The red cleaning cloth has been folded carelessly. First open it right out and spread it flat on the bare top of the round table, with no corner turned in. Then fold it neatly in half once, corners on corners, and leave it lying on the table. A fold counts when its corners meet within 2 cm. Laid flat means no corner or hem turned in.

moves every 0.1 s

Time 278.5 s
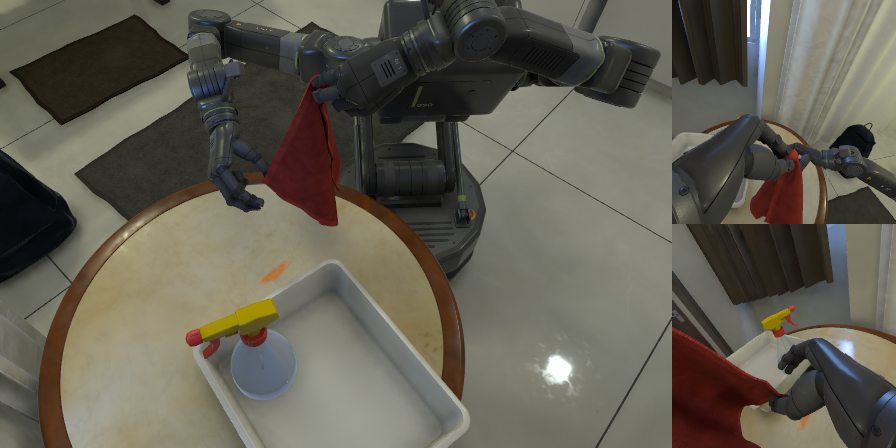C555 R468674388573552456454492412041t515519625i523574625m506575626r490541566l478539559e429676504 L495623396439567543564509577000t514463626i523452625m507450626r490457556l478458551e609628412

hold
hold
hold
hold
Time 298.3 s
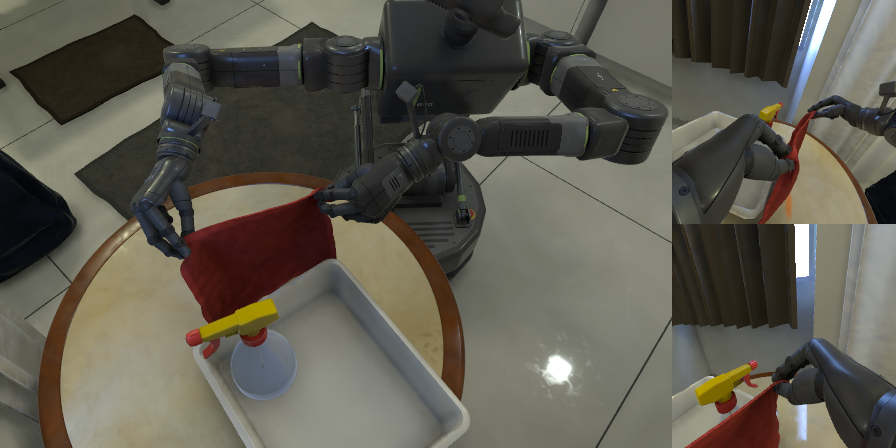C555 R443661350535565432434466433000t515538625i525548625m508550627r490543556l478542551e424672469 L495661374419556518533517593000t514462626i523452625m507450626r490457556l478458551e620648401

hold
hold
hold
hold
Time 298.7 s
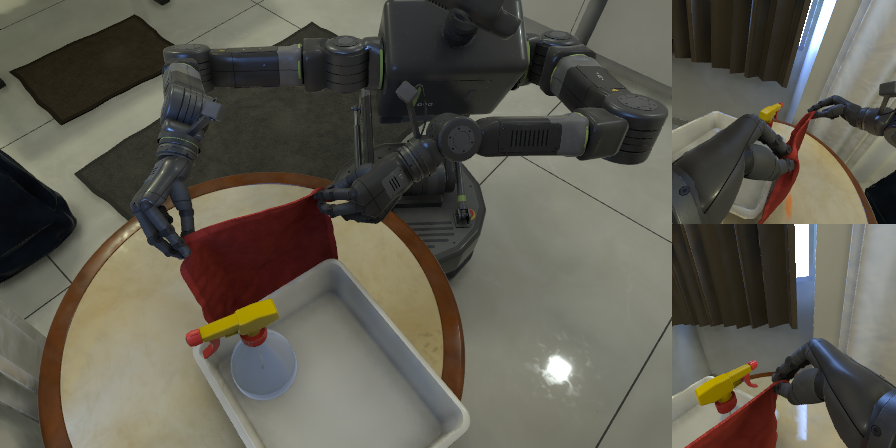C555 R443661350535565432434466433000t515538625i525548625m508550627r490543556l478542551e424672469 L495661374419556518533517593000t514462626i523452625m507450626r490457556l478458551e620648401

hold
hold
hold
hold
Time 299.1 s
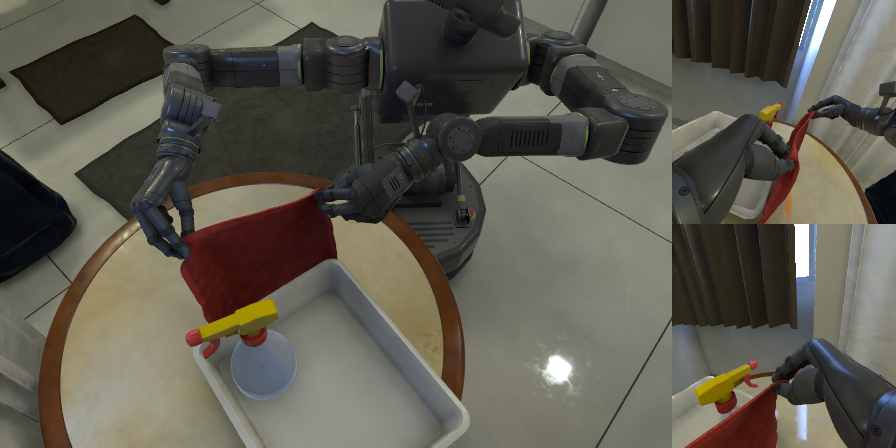C555 R443661350535565432434466433000t515538625i525548625m508550627r490543556l478542551e424672469 L495661374419556518533517593000t514462626i523452625m507450626r490457556l478458551e620648401

hold
hold
hold
hold
R496505510500501501500 L497506509500502500500
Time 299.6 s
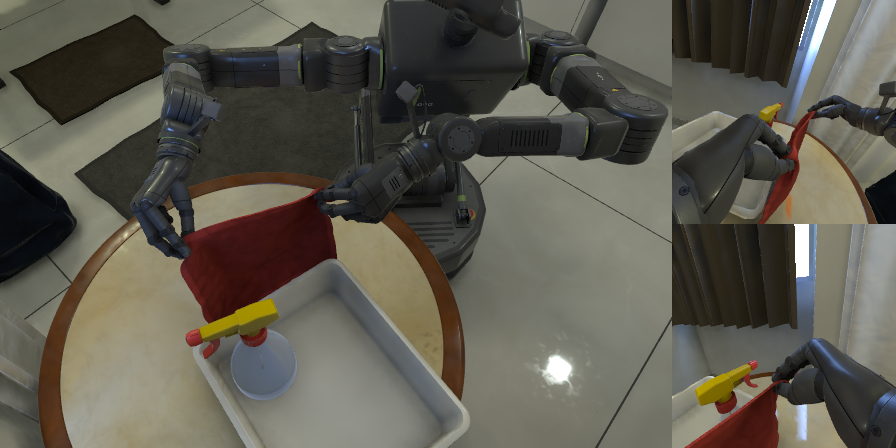C555 R442661351535565432434466433000t515538625i525548625m508550627r490543556l478542551e424672469 L495661374419556518533517593000t514462626i523452625m507450626r490457556l478458551e620648401

R491513520 L492513517499503500500
R487521527500501502500 L488522524499504501500
R487526529499502503500e501512536 L487527525499505501500
R486532531499502504500e504513541 L487534526500507501500
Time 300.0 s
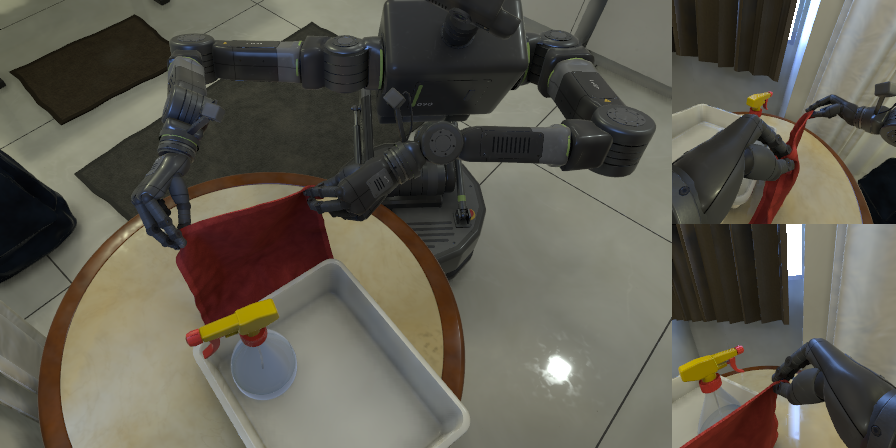C555 R437671361530566431433463435000t515538625i525548625m508550627r490543556l478542551e424675481 L490671383420556523539519590000t514462626i523452625m507450626r490457556l478458551e617654400

R486536532500502504500 L486537527499507501500
R485537533500502504500 L486537528499507501500
R485538533500502504500 L485538529499507501500
R485536533499503504500 L485537527499507501500
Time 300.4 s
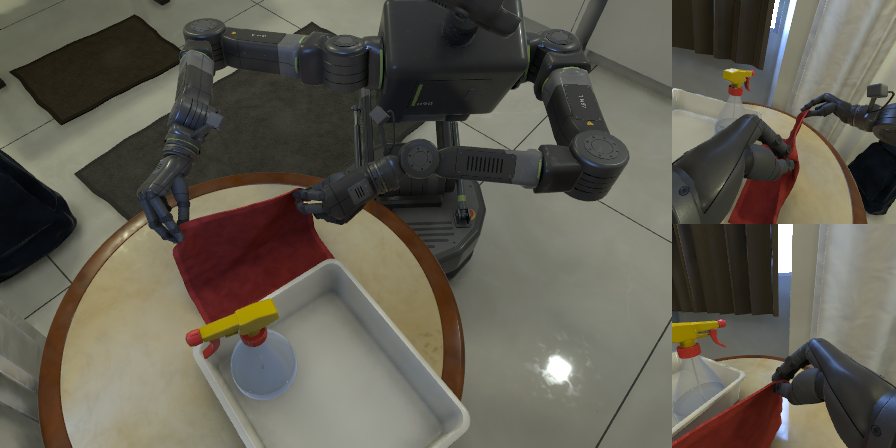C555 R430687375524567430434459438000t515538625i525548625m508550627r490543556l478542551e427679499 L483687395422555530548520585000t514462626i523452625m507450626r490457556l478458551e612668398

R485536532499503503500 L485536528499507501500
R486533531500502503500 L487533526499507501500
R487529529500501503500 L488530525499506501500e486527502
R488526527500501503500 L489527523499505501500e486527504
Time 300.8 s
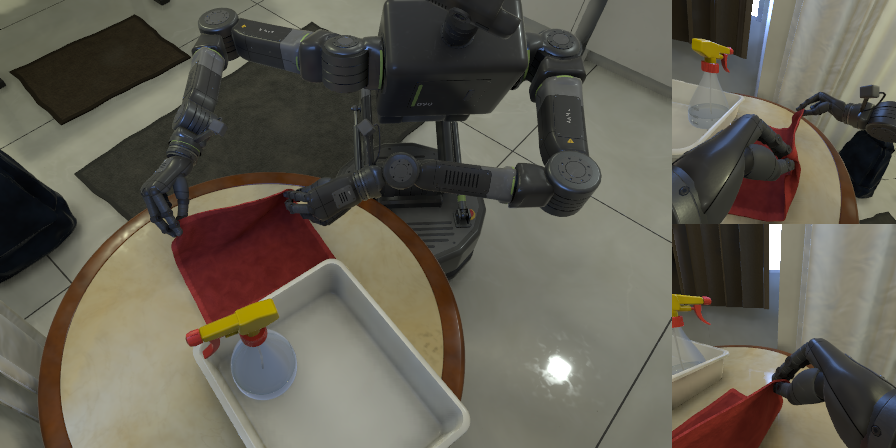C555 R423701387519567428434455440000t515538625i525548625m508550627r490543556l478542551e433682513 L477701405425555537555522580000t514462626i523452625m507450626r490457556l478458551e606681398

R488525525500502502500 L489525522499505501500e486534506
R488524526500502502500 L488523522499505501500e486536509
R488524526500502502500 L488524522500504501500e486537511
R487524526499501503500 L488524522500504501500e486534513
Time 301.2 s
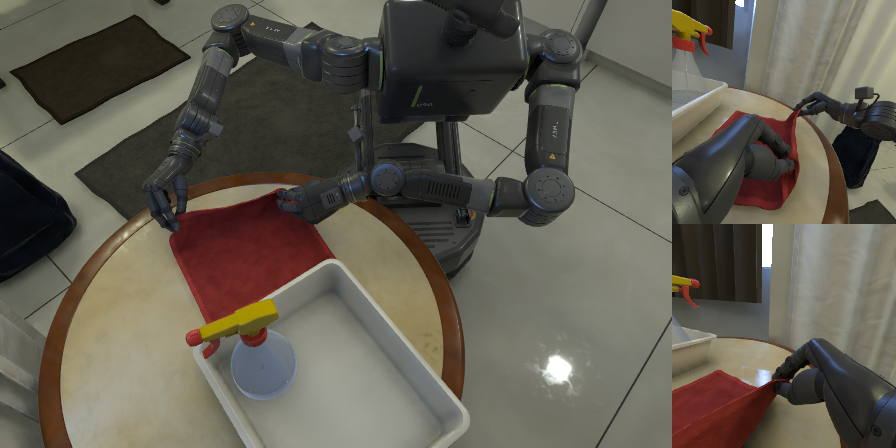C555 R418711397515567428433453442000t515538625i525548625m508550627r490543556l478542551e440686522 L472711414427554541560523576000t514462626i523452625m507450626r490457556l478458551e601695402

R487524526499501503500 L489525522499504500500e486534515
R488523525500502502500 L489523522499504500500e487531516
R490520523500502502500 L491521519499504501500e488529516
R494512515 L494513513e492518511
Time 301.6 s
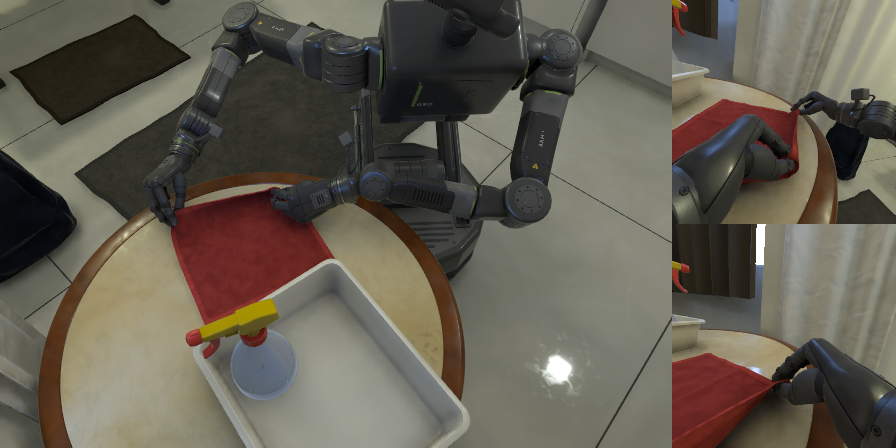C555 R413721407511567427434450444000t515538625i525548625m508550627r490543556l478542551e445689529 L468721423429554545564524572000t514462626i523452625m507450626r490457556l478458551e596708408

R498504506 Le496507505
hold
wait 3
Rt501516494i497494498m498492495 Lt502482494i499506498m499506497l500501501
Rt500504498i499504501m499503498r500500503l500499501 Lt501494497i502493502m500496499r500500503l501502502
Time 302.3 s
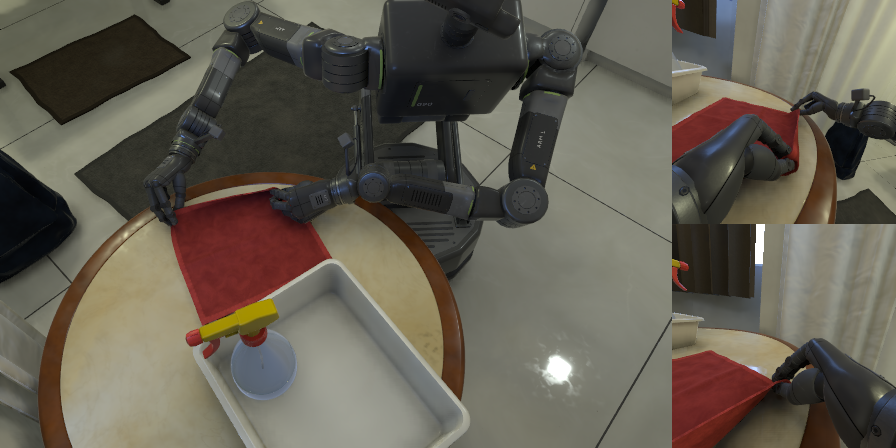C555 R412721407511567427434450444000t515538625i525548625m508550627r490543556l478542551e446689529 L467722423429554545564525572000t514462626i523452625m507450626r490457556l478458551e595710409

Rt500491499i499516501m499515499r500498504l500499504 Lt501508498i501484501m500485499r500502505l500501505
Rt500486499i500519500m499518499r500497508l501498505 Lt501514499i500480500m500482499r500503508l501502505
Rt500485500i500518500m499516500 Lt500516500i500483499m500485500
Rt500492500i500510499m499507500r500499505l500500502 Lt500509500i499491499m500493500r500501505l500500502
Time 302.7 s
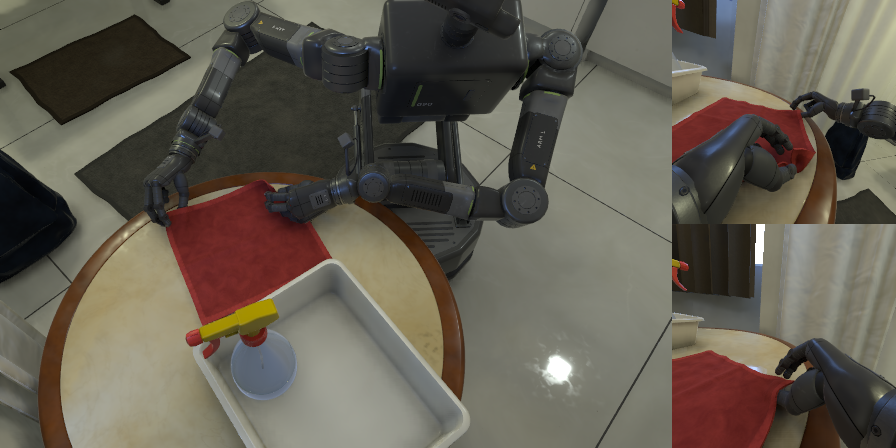C555 R412721407511567427434450444025t515527624i524566626m507568625r490540563l479540556e446689529 L467722423429554545564525572025t515473624i524433626m506432625r490460564l479461556e595710409

Ri500503499l500500502 Lt500503500r500500502l500500502
Rr500500502
Rl500500502 Ll501500502
Lt500499500
hold
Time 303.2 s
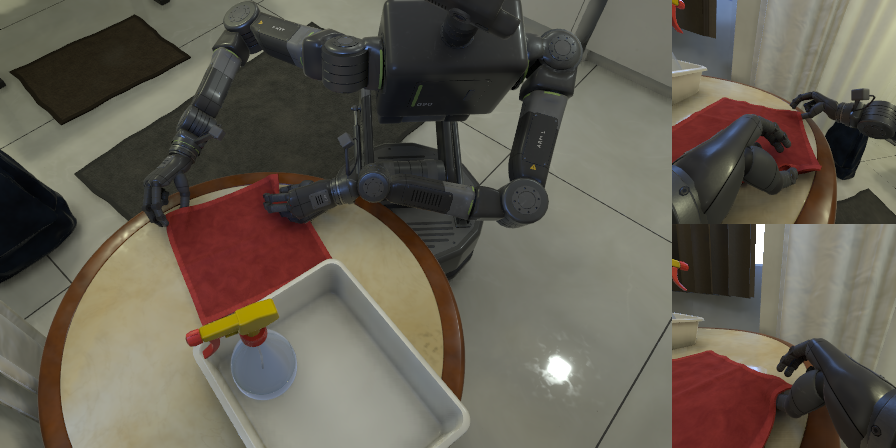C555 R412721407511567427434450444031t515524624i524569625m506570625r490540566l478540558e446689529 L467722423429554545564525572031t515476624i523430625m507430625r490460566l479461559e595710409

hold
Rl501499501
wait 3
R498497506
R494494515
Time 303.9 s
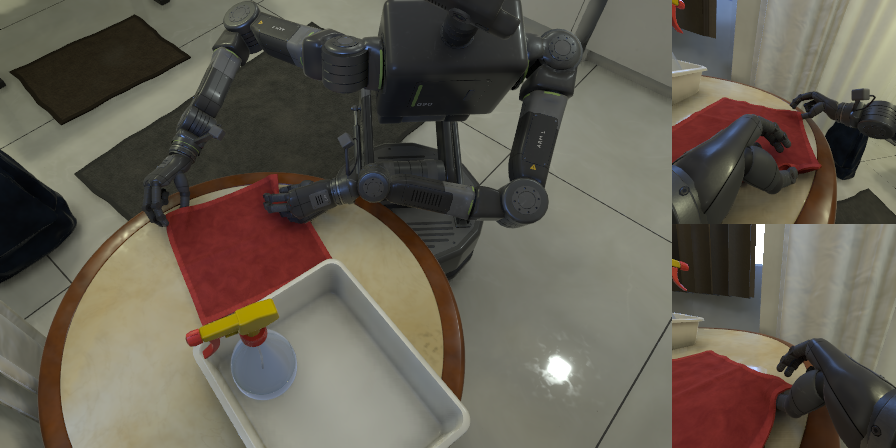C555 R412721408511567427434450444031t515524624i524569625m506570625r490540566l479539559e446688530 L467722423429554545564525572030t515476624i523430625m507430625r490460566l479460559e595710409

R491490520500503499500 L502497507500500499500
R491487518501508497500 L503495517500500498500
R494484511501512496500 L503490524499501496500
R497483504502515495500e510529502 L502484525498502494500
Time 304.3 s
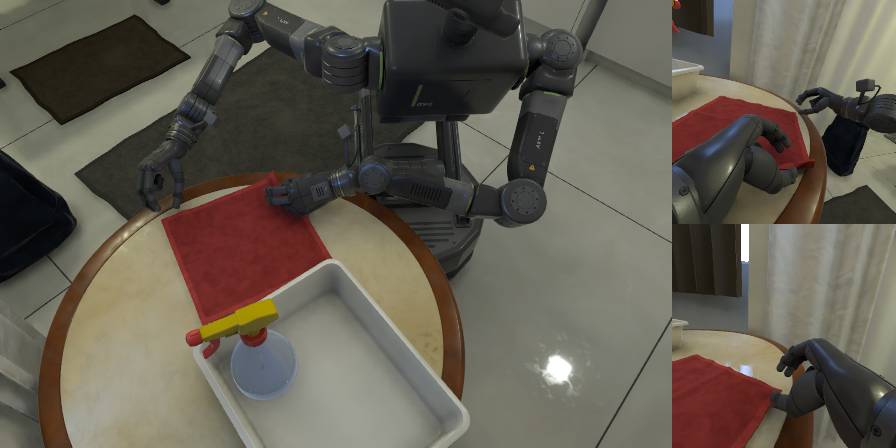C555 R408718414508568427429453448031t515524624i524569625m506570625r490540566l479539559e450685534 L468721427430555545565523572030t515475624i523430625m507430625r490460566l479460559e594711409

R499485500502517494500 L501478521498503492500
R501488498502517493500 L501477516498503491500
R502490497502517494500 L501481511498502492500
R502492496503518494500 L501490506
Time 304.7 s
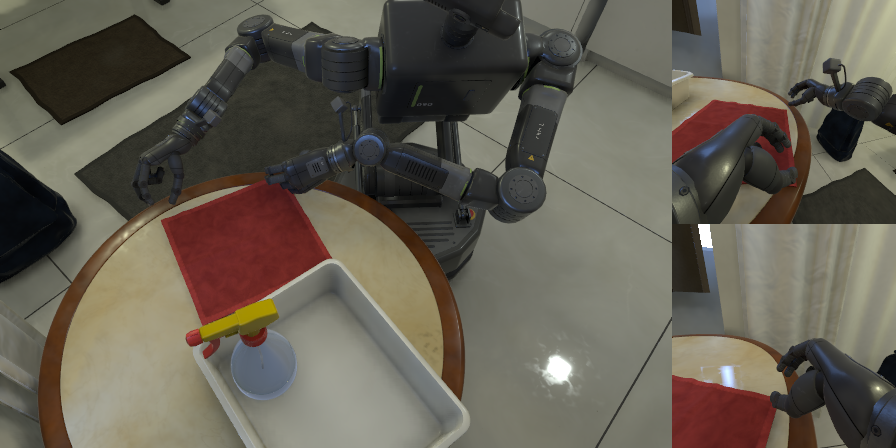C555 R408712414497570428415461466031t515524624i524569625m506570625r490540566l479539559e452700531 L468713435438564546570518569030t515475624i523430625m507430625r490460566l479460559e589699406

R503494496503518494500
R503496495503517494500
R503497496503517494500
R503498496502518493500e477492475
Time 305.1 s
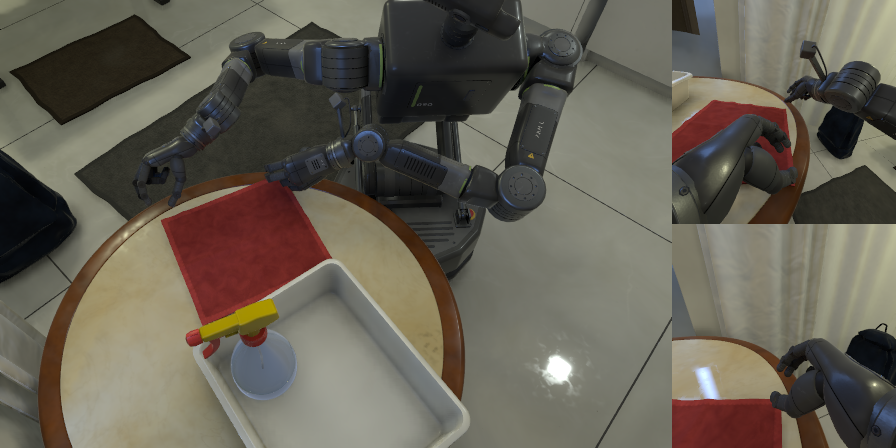C555 R408711412485574434405471490031t515524624i524569625m506570625r490540566l479539559e446705522 L468712436440566546570516569030t515475624i523430625m507430625r490460566l479460559e589698406

R504499496502518493500e476488474
R504500496503517494500
R504500496503517494500
R504500495503518494500e475480467 L501499501
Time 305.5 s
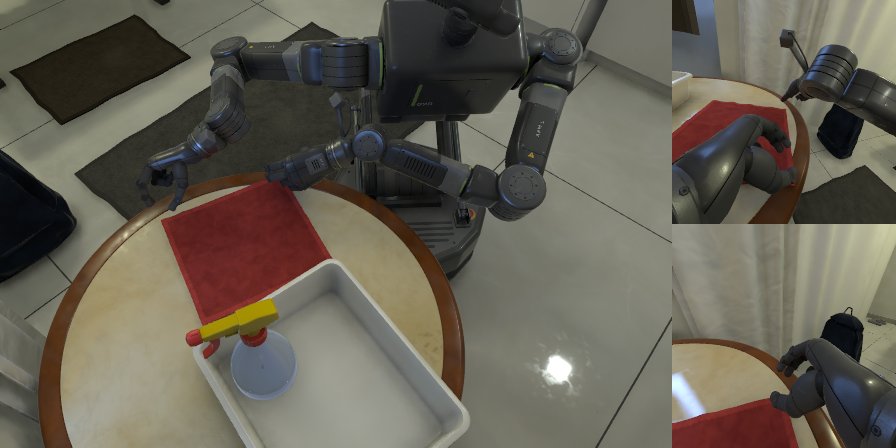C555 R409711410476577441403480513031t515524624i524569625m506570625r490540566l479539559e437700511 L468712436440566546570516569030t515475624i523430625m507430625r490460566l479460559e589698406

R503499496503517494500e477474469
R503499497502515495500e482475472
R502498498501510496500
Re495491490
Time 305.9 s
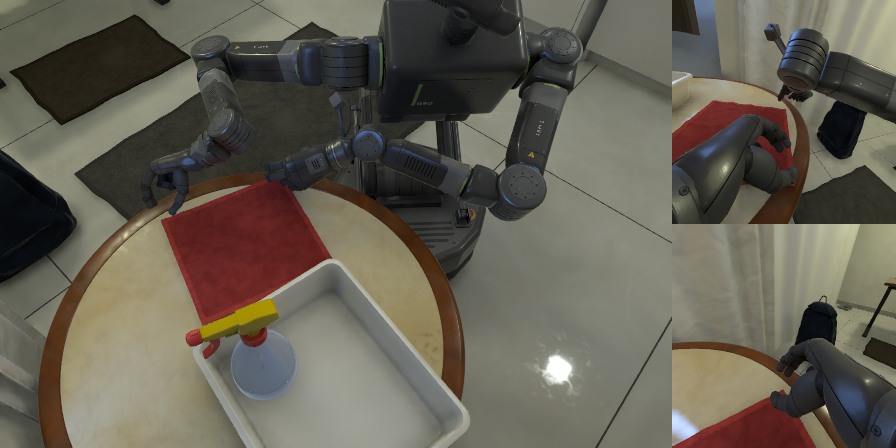C555 R410711408470581449406486533031t515524624i524569625m506570625r490540566l479539559e429691500 L469712436440566545570516569030t515475624i523430625m507430625r490460566l479460559e589697406

hold
hold
R501498501
hold
hold
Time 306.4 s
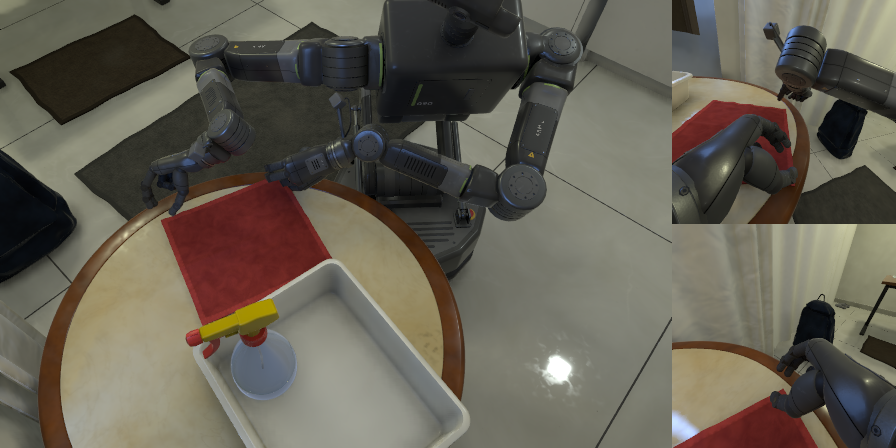C555 R410712408471581449407487533031t515524624i524569625m506570625r490540566l479539559e429690499 L469712436440566546570516569030t515475624i523430625m507430625r490460566l479460559e589698406

R501509501500502500500e498492498 L500509501
R501519502500504500500e497487497 L500519502500500499500
R501524502500505500500e496485495 L500524502501500499500
R501520501500504500500e496486493 L499521502
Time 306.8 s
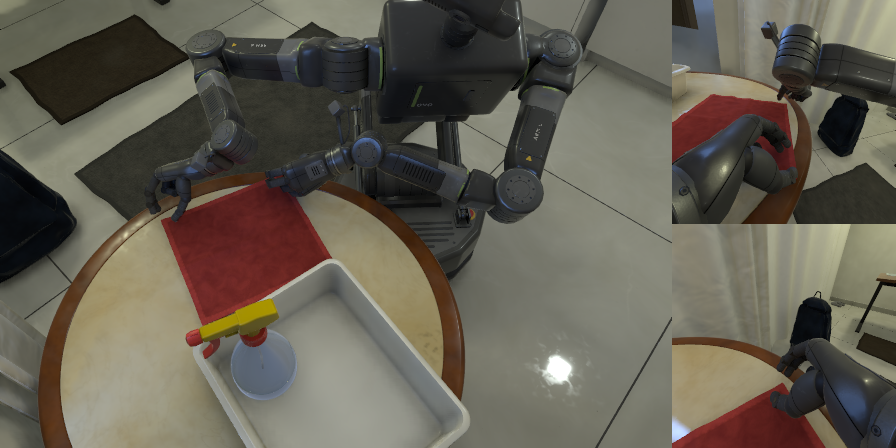C555 R410718409468581451408487537031t515524624i524569625m506570625r490540566l479539559e428686498 L468718436441566546571515569030t515475624i523430625m507430625r490460566l479460559e589702407

R501518501500503499500e496487495 L500520502
R501514501e498491496 L500514502e500514507
R501507501 L501507501500500499500e499510505
Rt499500500
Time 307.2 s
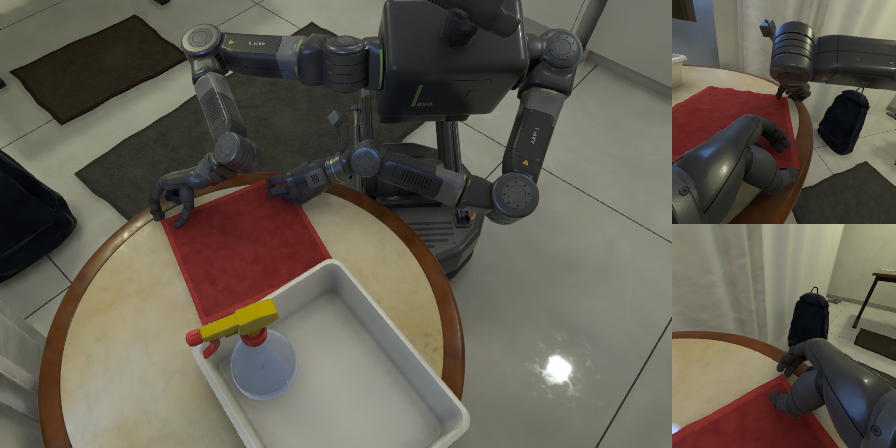C555 R410724409468581451409488540030t517525624i524569625m506570625r490540566l479539559e427682497 L468724436441566546571515569029t516474624i523430625m507430625r490460566l479460559e590707409

hold
L500501500500500500500t498502501m499501501
Rt497499500 Lt498501500m499500500
Lt499496500i500503500m499502500r500500499
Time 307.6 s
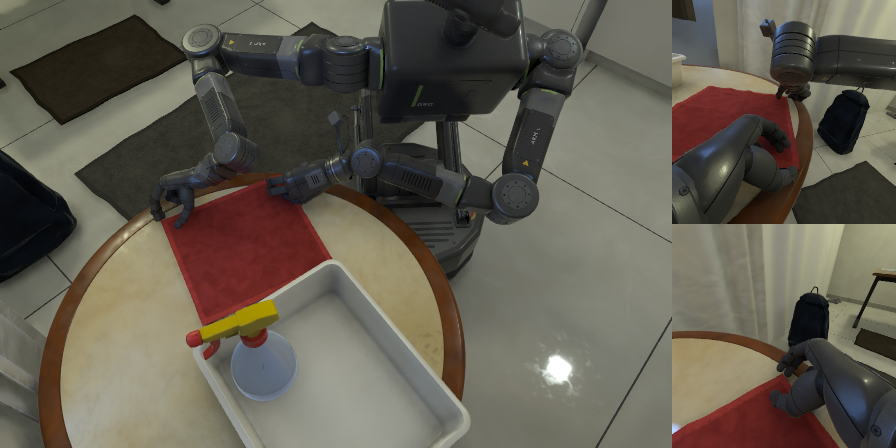C555 R410724409468581451409488540029t517525624i524569625m506569625r490540566l479539559e427683497 L468724436441566547571515569029t516474624i523430625m507430625r490460566l479460559e590707409

Rt496499500 Lt499492498i500505499m500504499r500500497l500500497
Rt496498500 Lt499494499i500503500m500503500
L501501501t499502500i500499500m500501500r500500497
Rt496498500 Lr500499498
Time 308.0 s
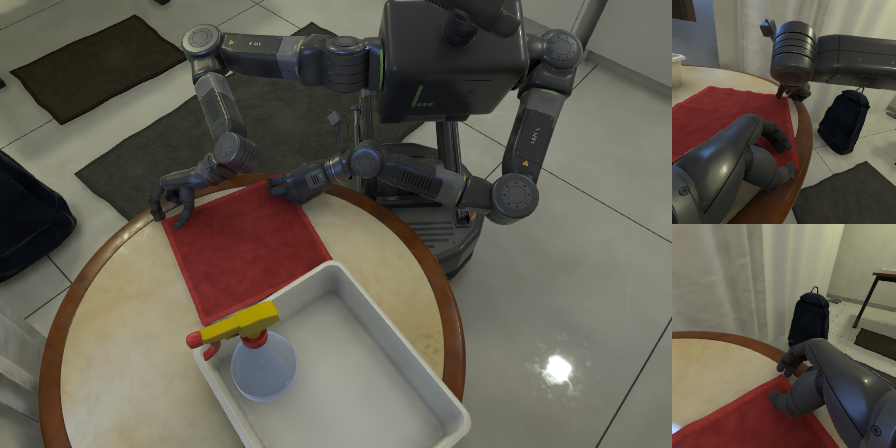C555 R410724408468581451409488540029t517525624i524569625m506569625r490540566l479539559e427683497 L468724436441566546571515569022t515469623i523434625m507431625r490460563l479460556e590707409

Rt495498500 Li500499500r500499500
Lr500500502l500500501
Ll500500502
Rt495498501
Rt494498501 Lr500500501
hold
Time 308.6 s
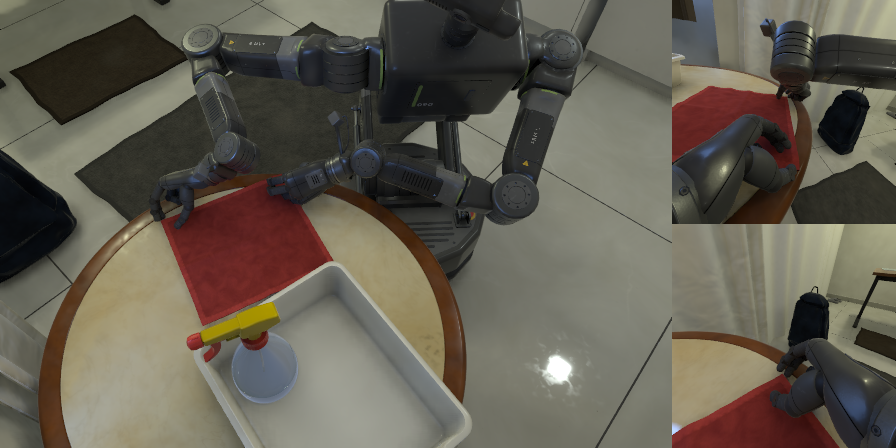C555 R410724409468581451409488540029t516525625i524569625m506569625r490540566l479539559e427683497 L468724436441566546571515569025t516471623i523432625m507430625r490460564l478460558e590707409

R500502502
Rt494497500
Rt493497500
hold
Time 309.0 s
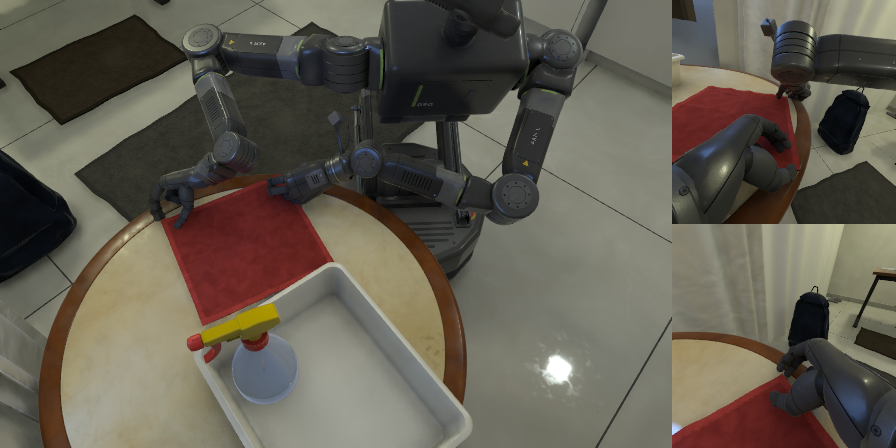C555 R410724409468581451409488540030t516524625i524569625m506569625r490540566l479539559e427683497 L468724436441566546571515569025t516471623i523432625m507430625r490460564l478460558e590707409

Rt493498499
Rt492498499
hold
hold
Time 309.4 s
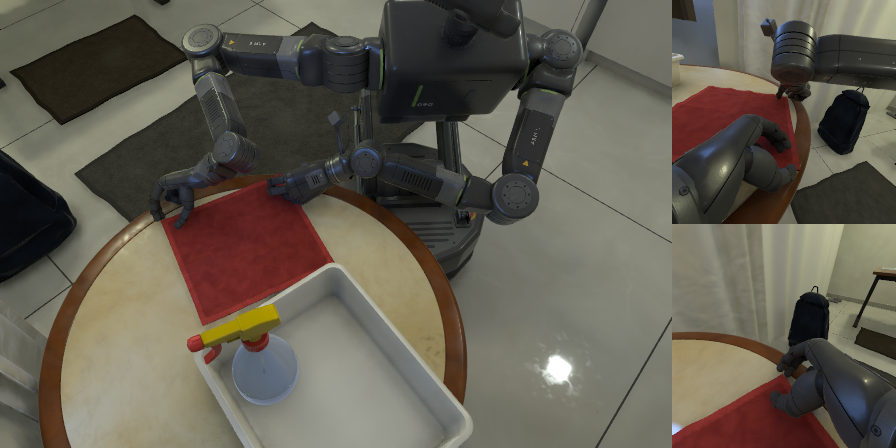C555 R410724409468581451409488540030t516524624i524569625m506569625r490540566l479539559e427683497 L468724436441566546571515569025t516471624i523432625m507430625r490460564l478460558e590707409

hold
hold
Rt492498500
hold
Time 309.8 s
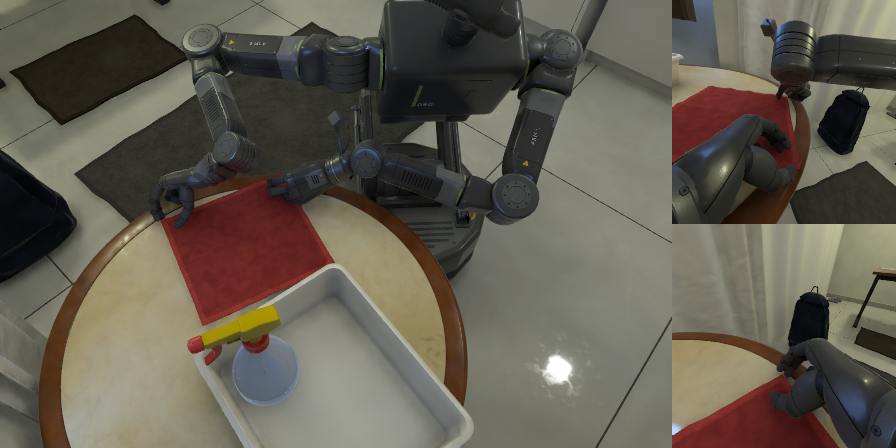C555 R410724409468581451409488540030t516524624i524569625m506569625r490540566l479539559e427683497 L468724436441566546571515569025t516471624i523432625m507430625r490460564l478460558e590707409

Rt491498500
hold
Rt491498499
hold
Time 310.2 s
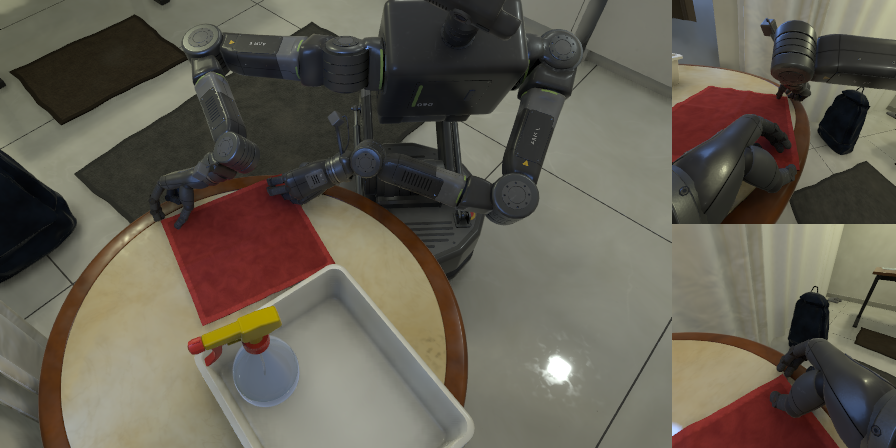C555 R410724409468581451409488540030t516524625i524569625m506569625r490540566l479539559e427683497 L468724436441566546571515569025t516471624i523432625m507430625r490460564l478460558e590707409

hold
hold
Rt495500500m500499500
Rt499505499i499499500m500497499r500500498l500500499
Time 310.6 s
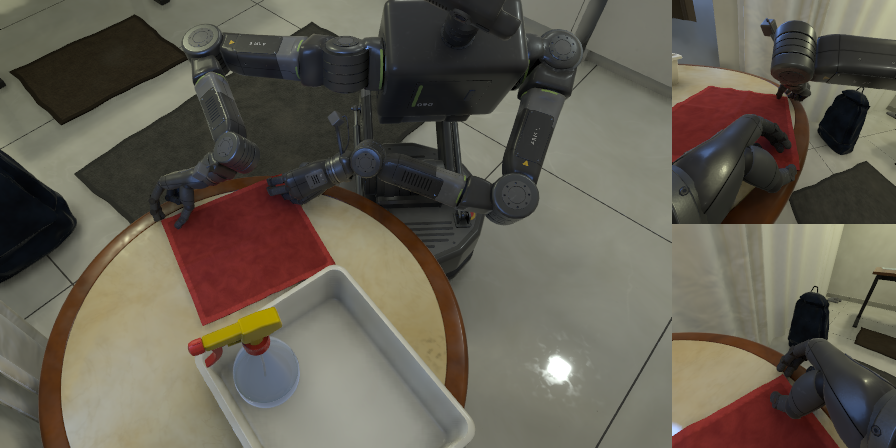C555 R410724409468581451409488540030t515524624i524569625m506569625r490540566l479539559e427683497 L468724436441566546571515569025t516471624i523432625m507430625r490460564l478460558e590707409

Rt500510498i499496499m500495498r500500497l500500497
Rl501500497
Rt500505499r500500497
Rt500497501i500501501m500500501r500500497l501501498
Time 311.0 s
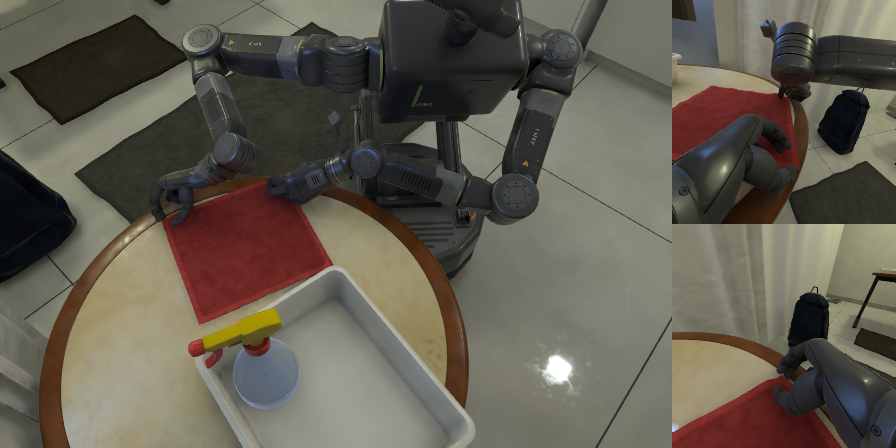C555 R410724409468581451409488540019t516532622i523566624m507566624r490540563l479539556e427683497 L468724436441566546571515569025t516471624i523432625m507431625r490460564l478460558e590707409

Rt500495501
Rr500501499l500501499
Rt499497501l500500501
Rr500501501
Rt499498501r500500502l500499502
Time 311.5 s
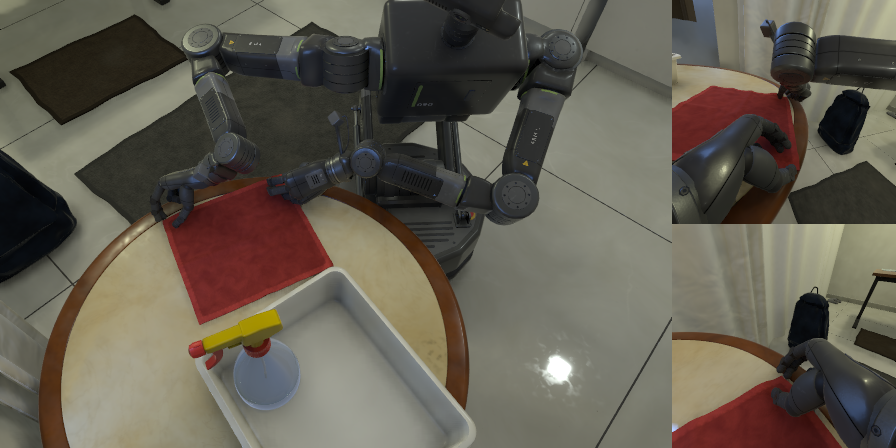C555 R410724409468581451409488540022t516529623i523567625m507566624r490541562l479540556e427683497 L468724436441566546571515569025t516471624i523432625m507431625r490460564l478460558e590707409

R500500501500500498500t499501500i500499500m499499500 Lt500498500i500502500m499503500
R500500501498500495500t500506499i500496500m499497500r499500500l500500499 L500500501t500493499i500505499m499505499r500500498l501500499
R500499502497500494500t500511497i500494498m499494498r500500497l500501498 L500499501t501488497i500507499m499508498r500500497l501500498
Rt501511497i500494498 Lt501489497
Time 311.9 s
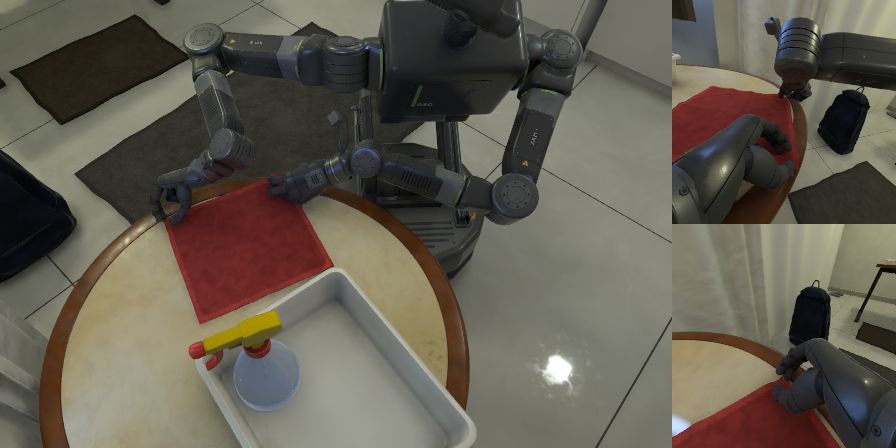C555 R409724409472581449409494540011t516537622i523562624m506563623r490540561l478540555e428683499 L468724436441566546571515569011t516463622i523438624m506435624r490460562l479460557e589707409

R501500501i500496499m500494499r500500497l501501498 Li499504499m500506499r500500497l500500498
Rr500500497l501501498 Lt500496499r500500497l500500498
Rt500502500i500498500m500497500l500501498 Li500502500m500503500l500499498
Rt500502500m500497500r500501498l500500498 L501500501t500498500i500502500m499503500r500499497l501499498
Rt500502500i500498500r500501498l500500498 Lt500498500i500502500m499503499l500499498
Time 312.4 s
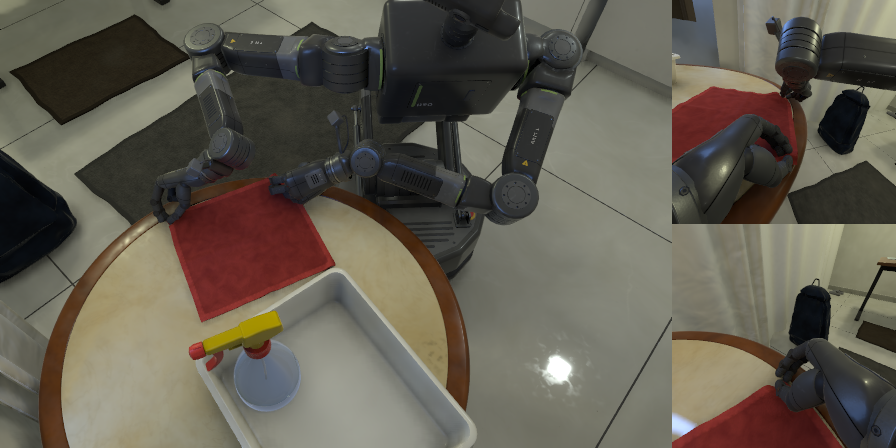C555 R409724409472581449409494540001t517542621i523559623m506558623r490541558l479541552e428684499 L468724436441566546571515569002t516457621i523442624m506439624r490459558l479459553e589707409

R502499500t500503500i499498500m500497500l500501498 L501499501t500497500i500503500m500504499l500499498
R502498500i499498500m499497500r499501499 L501499501m500504499r499499498l500499498
R501497500t500502500i500497500m499497500 L501498500t500497499i500503499
R501496500t500502500m500497500r500502499 L501496500t500498500
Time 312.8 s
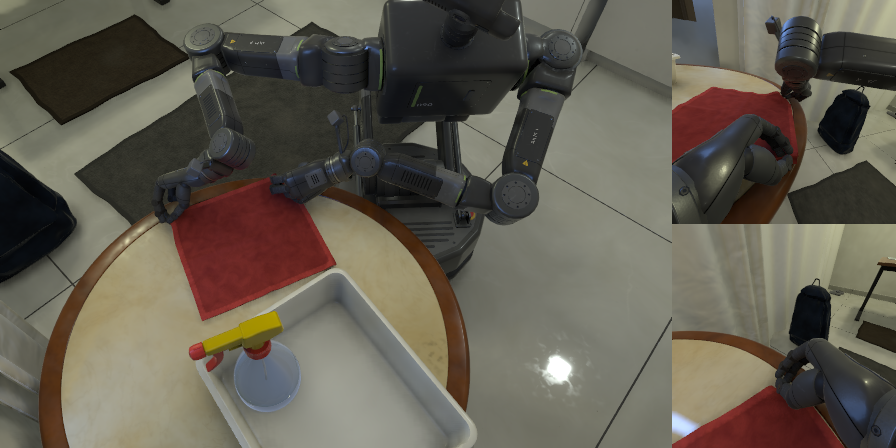C555 R410724409473582449409494540000t517544621i523556624m506555623r490542556l478542551e428684499 L468724436441566546571514569000t516457621i523443624m506442623r490458556l478458551e590707409

R501495500t499501500 L501495500t499502501i500501500m500500501r500498499l500500499
R502492499t499497501i500500501m500500501 L502492500t500504502i500499501r500499500l500501500
R502488499t499496502r500500501l500499501 L502488499t500503501i500499501r500500501
R503484498t499499501i500499500m500500501 L502485498t500501500i500501500m500501500l501500501
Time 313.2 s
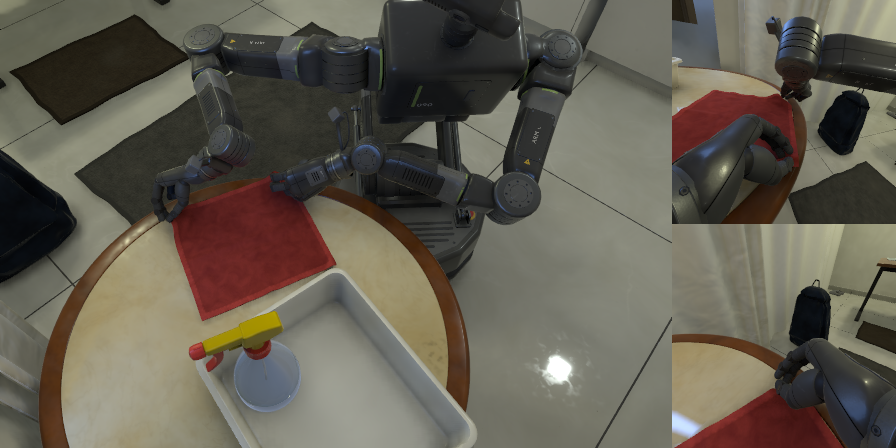C555 R410720408473582449409494540000t516542622i523556625m506555624r490543556l478542551e427683498 L468720435441566546571515569003t516460623i523443625m506442624r490458557l478459551e590705408

R503482497t499495503i501500501m500501502r500497510l501497509 L503483498t500499500r500500501
R502487498t499499502i501497501m500497501 L502487498i500501500r500500501
Rt500501501 L501494499l500500501
Rt500505500i500494500m500495500 Lm500501500
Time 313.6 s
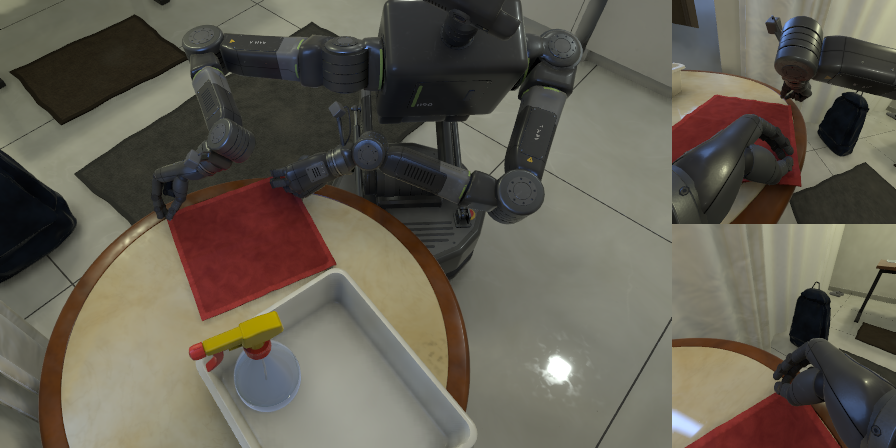C555 R411717407473582449408494540000t515541624i524554626m506552625r490540566l479539560e427683497 L469717435441566546571514569001t516459623i523444625m506443624r490458558l478459552e590702407

Rt500505500i500493499m500495500 L501499501t500498500i500501500m500502500
R501498501t500504499i499496499m500498499 Lt499505502i501499501m500498502r500501504l501502504
Rm500498499r500500499l500500498 Lt499501502i501503501m500502502r500502508l501502507
Rt500503499i499500500m500500499l500500499 Lt499499501m500503501
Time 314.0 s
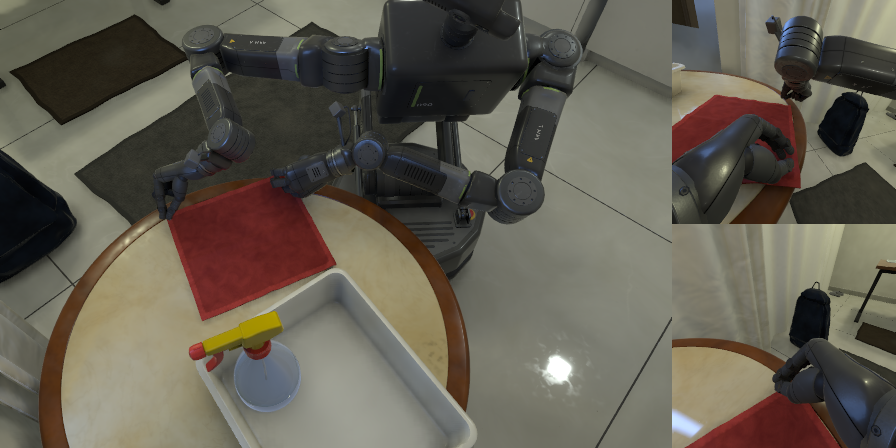C555 R411716407473582449409494540000t514541625i523549625m506551626r490540565l479539559e427683497 L469717435441566546571514569002t515461624i524445626m506443626r490460564l479461558e590702407

Rt501505499m500499499 Lt500496500i500506500m500506500
Ri500500499 Li499502499m500502499l500500501
Rm500498499r500500499l500500499 Lt501493498i498505498m500504498r500500499l500500499
Rt500504499 Lt501487495i498507497m500506496r500500497l500500497
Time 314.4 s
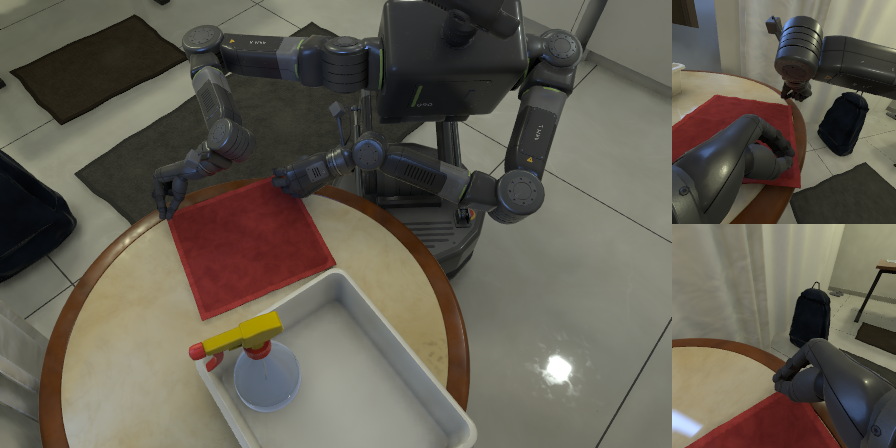C555 R411716407473582449409494540000t514542625i523549625m506551625r490540564l479539558e427683497 L469717435441566546571514569000t515457624i523448625m506448625r490460565l479461559e590702407

Rt501504499 Lt502486495m499507497l501500497
Rt501504499i500501500 Lt501496498i500503499m500502499r500500497l501499497
Rr500500501l500500501 Lt500498499i499502499m500501500r500500497l501499498
Ll500500498
Lr500499498l500499498
Ll500500499
Lr500499500
Ll500500501
Rt500504498
hold
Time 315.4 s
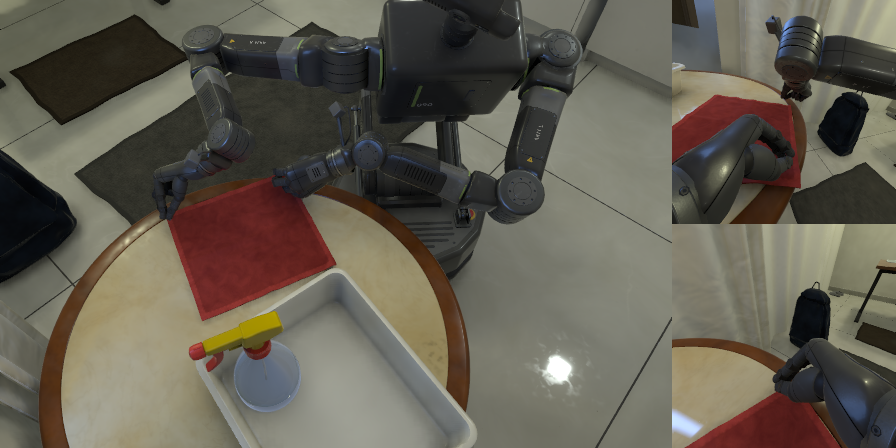C555 R411716407473582449409494540000t514541625i523549625m506551625r490540565l478539559e427683497 L469717435441566546571514569000t515457624i523449625m507448625r490459560l479460555e590702407

hold
Rt501505499r500500499l501500499
Rm500498499
hold
Rt500504498
Ri501502500
hold
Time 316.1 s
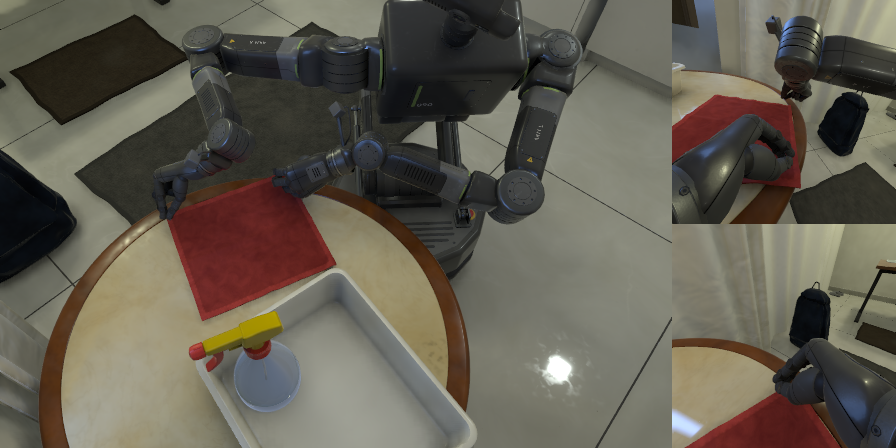C555 R411716407473582449409494540000t514541625i524548625m506550625r490541564l479540557e427683497 L469717435441566546571514569000t515457624i523449625m507448625r490459560l478460555e590702407

Rt501505499i501501500
Rr500501499l500501499
hold
Rt500504499i500502500
Rt500503499m500499500l500500501
Rr500500501
Rt500504498
Rt500504499
hold
Rt501505499m500498499
Rt501504499
hold
Rt500504499m500499499
Ri501502500
hold
hold
hold
Rt500503499
hold
hold
hold
Rt500504499
hold
hold
hold
hold
hold
hold
hold
hold
Rt501504499
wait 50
Ri500501500
Rt501504499
hold
Rt500504499
hold
hold
hold
hold
hold
hold
hold
hold
hold
hold
hold
hold
hold
hold
Ri501502500
hold
hold
Rt500503499r500499501
Rl500499501
hold
hold
hold
hold
Rt501504499
hold
hold
hold
R501499501t500502499i500503501m499500500 L501499501499500499500t501498500i500501500m500500499
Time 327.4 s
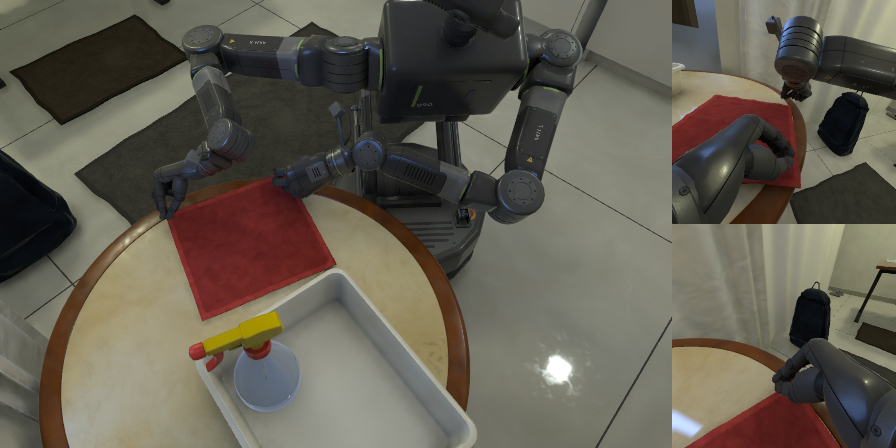C555 R411716407473582449409494540000t514541625i524548625m507551625r491540565l479539559e427683497 L469717435441566546571514569000t515457624i523449625m507448625r490459560l478460555e590702407

R501500502t500495500i502511502m500507500 L501500502t500505501i501494501m500494501r500500502l500500501
R501501504t500486500i501517502m501516500r499500501 L502501502498499498500t500515501i501485501m500485501l501502503
R501502505t501482500i501520500m500519500l500500501 L502502503497498497500t500520500i502483500m500482500l500501504
R502502505500500501500i500515498 L503501503497498496500i500486500m500487500r500500502l501501503
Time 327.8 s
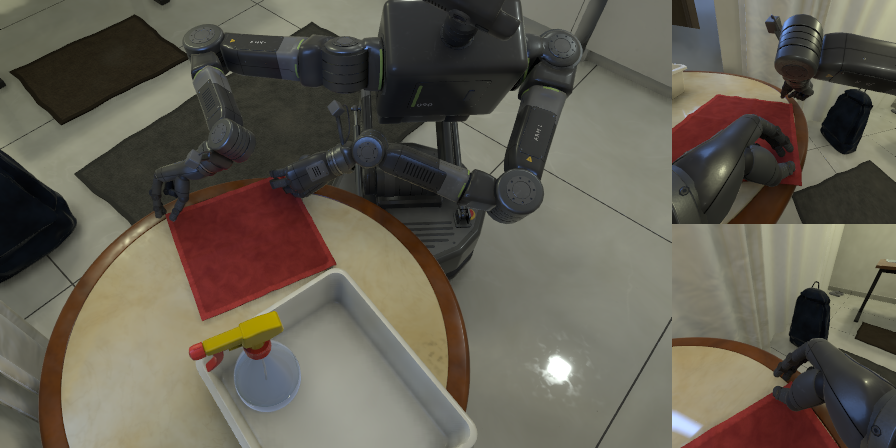C555 R411717408473582449409494540019t514530625i525562627m507565625r490540566l479539559e427683498 L469718435442569544570514570019t515469625i525436626m507435625r490459562l479461558e589701407

R502502505i499509498 L503502504497498496500l500500502
R502502506501500501500 L503502503497499496500i499497500r500500502
R502502506 L502502503497499495500r500500502
R502503506 L503502503496498495500
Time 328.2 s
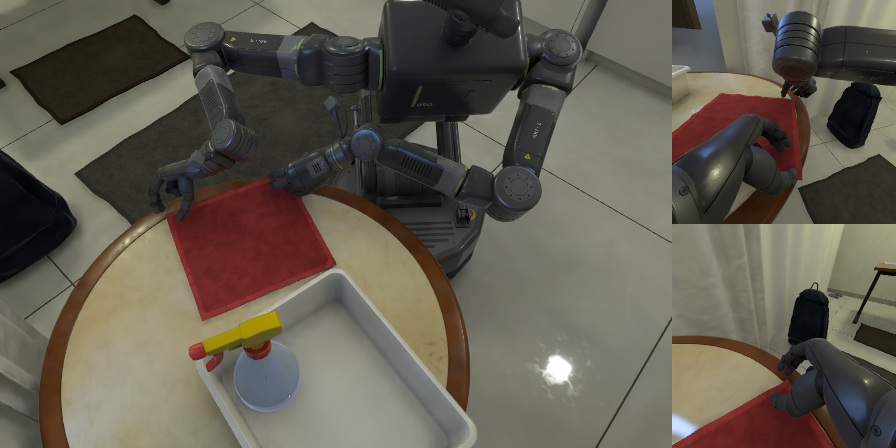C555 R411719410472582450409493540034t515523625i524571625m506571625r490540566l478539560e428683500 L470719436446574540570512571034t515478624i524429626m507429625r490459565l479461559e587699407

R501503505 L503503504496498496500r500501501
R501502505500500501500 L503503504497499496500
R502502504 L502502503498499497500
R502504503 L501504502
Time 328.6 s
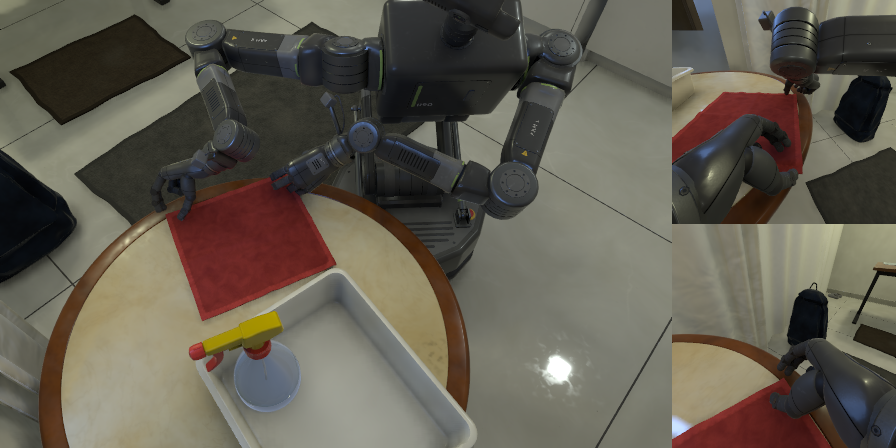C555 R411721412471582450409492540034t515522625i524571625m506571625r490540566l478539560e428683501 L471721437450579535569512572034t515478624i524429626m507429625r490460566l479461560e585697407

R501506502 L501507501
R500506501 L501507501
R500505501 L501505500
R501503501 L500503500
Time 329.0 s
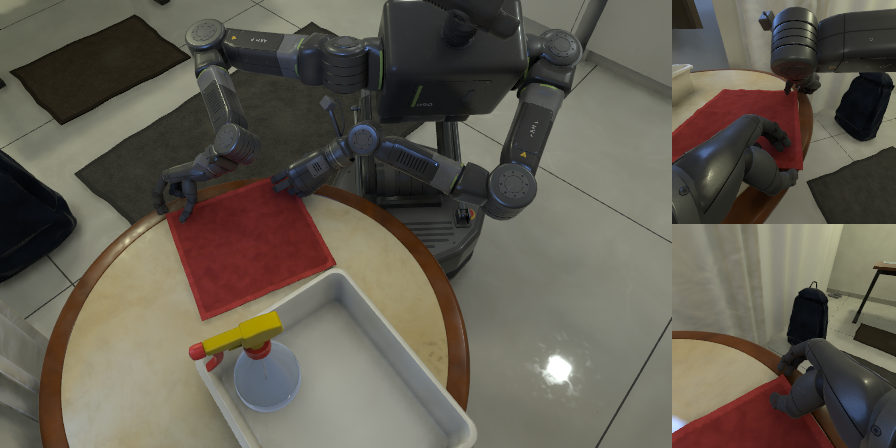C555 R411724412471582450409492540034t515522625i524571625m506571625r490540566l478539560e428682502 L471724437450579535569512572034t515478624i524429626m507429625r490460566l479461560e586699407

R501502501 L501502500
L501502501500500499500
hold
Lm499500500
